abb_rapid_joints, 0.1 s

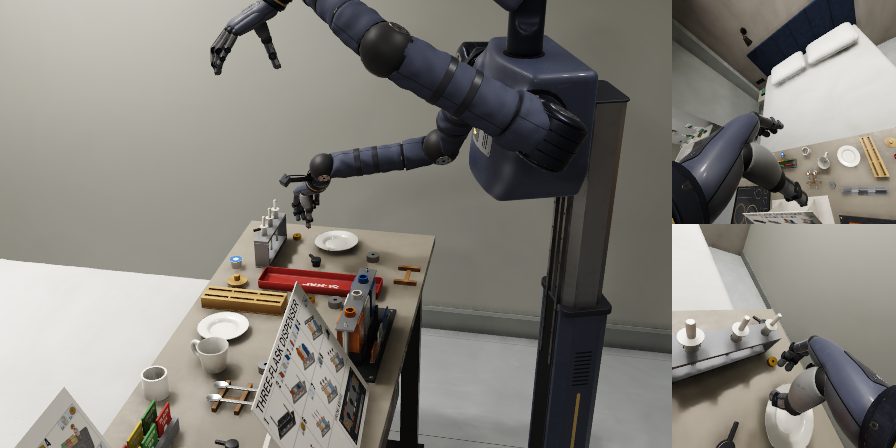R joints 3 36 0 76 1 -68 74, 451 -568 92, 1 1 -100, 30 -96 0, 38, tips 15 20 124, 24 73 125, 6 74 125, -10 40 66, -22 39 60. L joints 119 -6 -84 55 -101 91 -119, 591 -109 676, 0 0 -100, -100 0 0, 96, tips 15 12 123, 21 -106 124, 4 -106 125, -13 -107 122, -28 -104 102. Torso joints 891. Base. Camera 625 1643 1183, -11 -89 -45, -99 13 -2
T_ROB_R: MoveAbsJ [3.0,36.0,0.2,76.5,1.0,-68.3,74.2], vmax, fine, tool0;
T_ROB_R: g_MoveTo 38.0;
T_ROB_R: Set_thumb [15.2,20.5,124.3];
T_ROB_R: Set_index [23.7,73.1,125.3];
T_ROB_R: Set_middle [6.5,73.9,125.2];
T_ROB_R: Set_ring [-9.7,40.1,66.0];
T_ROB_R: Set_little [-21.5,38.8,59.8];
T_ROB_L: MoveAbsJ [118.7,-6.4,-83.8,55.4,-100.8,91.1,-118.7], vmax, fine, tool0;
T_ROB_L: g_MoveTo 96.0;
T_ROB_L: Set_thumb [15.0,12.0,123.1];
T_ROB_L: Set_index [21.1,-105.7,124.2];
T_ROB_L: Set_middle [4.0,-106.2,125.3];
T_ROB_L: Set_ring [-12.6,-106.9,121.5];
T_ROB_L: Set_little [-28.2,-104.4,102.2];
Set_torso [890.5];
Set_base [0.0,0.0,0.0];

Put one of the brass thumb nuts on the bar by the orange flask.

T_ROB_R: MoveAbsJ [8.4,37.1,-0.4,64.5,0.8,-64.0,75.8], vmax, fine, tool0;
T_ROB_R: Set_thumb [15.3,19.9,124.6];
T_ROB_R: Set_index [23.7,72.7,125.5];
T_ROB_R: Set_middle [6.5,73.5,124.6];
T_ROB_R: Set_ring [-9.8,40.0,66.7];
T_ROB_R: Set_little [-21.4,38.8,59.8];
T_ROB_L: MoveAbsJ [118.7,-6.4,-83.9,55.5,-100.8,91.1,-118.7], vmax, fine, tool0;
Set_base [0.1,0.0,0.0];
